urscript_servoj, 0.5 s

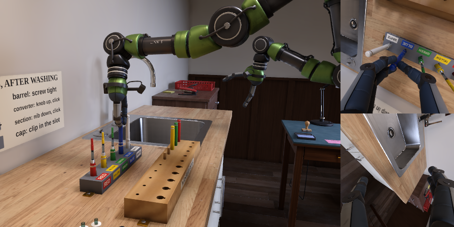R joints 20 -22 137 0 -109 2, 393 -339 201, 67 -27 -70, 64 -27 72, 126, tips 0 -75 146, 12 74 147, -12 74 147. L joints -4 47 40 -22 -96 -70, 720 186 145, 7 -27 -96, -28 92 -28, 0, tips 0 9 144, 12 -9 146, -12 -8 146. Torso joints 830. Base. Camera 306 1034 365, 27 -94 -20, -96 -28 2
servoj([0.3543, -0.3870, 2.3864, 0.0012, -1.8950, 0.0329]) # right
rq_move(0) # right
set_thumb([0.000, -0.075, 0.146]) # right
set_index([0.012, 0.074, 0.147]) # right
set_middle([-0.012, 0.074, 0.147]) # right
servoj([-0.0619, 0.8280, 0.6902, -0.3872, -1.6672, -1.2242]) # left
rq_move(255) # left
set_thumb([0.000, 0.009, 0.144]) # left
set_index([0.012, -0.009, 0.146]) # left
set_middle([-0.012, -0.008, 0.146]) # left
set_torso([0.830])
set_base([0.000, 0.000, 0.0000])

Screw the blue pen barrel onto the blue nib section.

servoj([-0.0626, 0.7973, 0.7443, -0.2485, -1.1883, -2.5005]) # left
set_thumb([0.000, 0.000, 0.140]) # left
set_index([0.012, 0.000, 0.143]) # left
set_middle([-0.012, 0.001, 0.142]) # left
